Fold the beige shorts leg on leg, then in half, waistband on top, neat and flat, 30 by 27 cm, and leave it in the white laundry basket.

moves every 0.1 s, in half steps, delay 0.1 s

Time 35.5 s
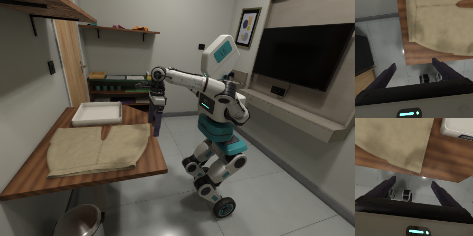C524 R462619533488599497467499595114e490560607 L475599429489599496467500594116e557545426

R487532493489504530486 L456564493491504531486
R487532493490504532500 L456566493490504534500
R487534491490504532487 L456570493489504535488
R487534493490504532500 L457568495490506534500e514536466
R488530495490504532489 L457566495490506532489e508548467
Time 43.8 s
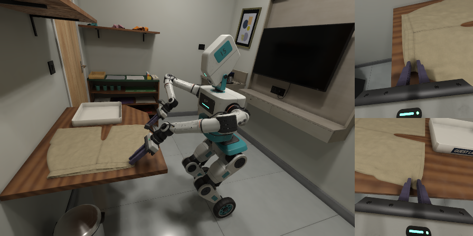C524 R451648528431570483476500597016e486574609 L447648425430570482475500597015e558574408

hold
L500514500
R501510502502500499495 L500514500501500497495
hold
R501510502501502497497
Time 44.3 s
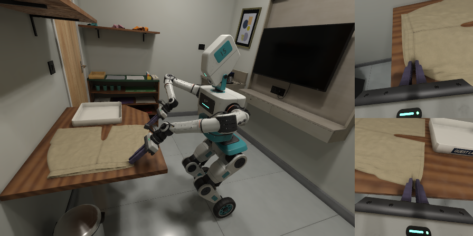C524 R451648528430569482476500597011e486574609 L447648425431570482475500597011e557574408

hold
R499508503503500496497 L503514501501500497497
L503512501501500497504
R500502500500500500504 L500502500500500500500
L499502498
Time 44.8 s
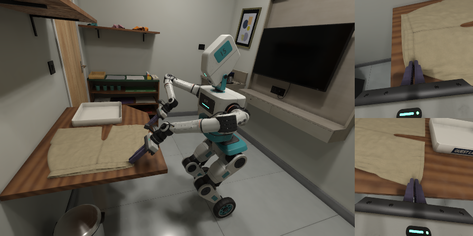C524 R451648528431570483476500597004e486574608 L447648425430570483476500597006e557574408

R498502501
L499502498500500500490
hold
R500502500500500500497 L501504497499500498505
L501504497499500498495
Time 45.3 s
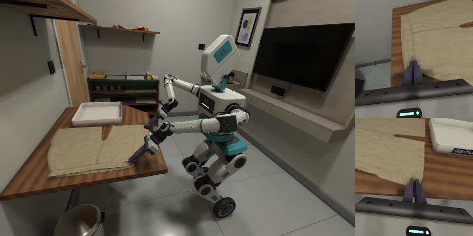C524 R451648528430569482476501597007e486574608 L447648425430570483476499597002e558574408

hold
hold
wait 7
R500492500503500496500 L502496499501498497500
R499482498502500495500 L503488501500498496500
R500472496502500495500 L502480504500500496500
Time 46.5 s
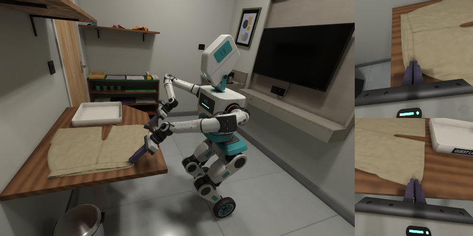C524 R451648528431570483476500597004e486574608 L447648426431570483476499597002e558574408

R500468496502500495500 L502476504502500495500
R500466496502500495500 L505474504501500493500
R500466496504500494500 L503474505501500493500
R502464495504500494500 L503472505501500493500
R501464493503500492500 L503474505501500493500
